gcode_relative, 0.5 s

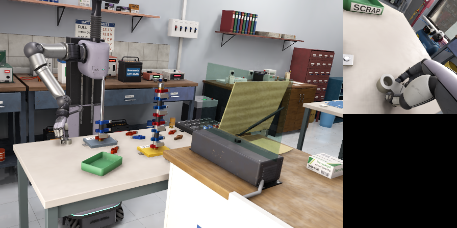R 465 -318 17, 18 18 -97, 70 -71 0, 12, tips 13 21 105, 13 54 106, 6 37 62, -8 34 56. Base. Camera 1908 -793 586, -76 59 -26, 59 80 10

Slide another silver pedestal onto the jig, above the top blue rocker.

G91 G1 X-0.5 Y-0.3 Z0.6 A0.0 B0.0 C0.0 S0.0
M100 (thumb) 0.6 11.5 -2.9
M100 (index) 2.0 -10.3 -3.7
M100 (middle) 0.0 0.0 -3.1
M100 (ring) 0.0 0.0 -3.1
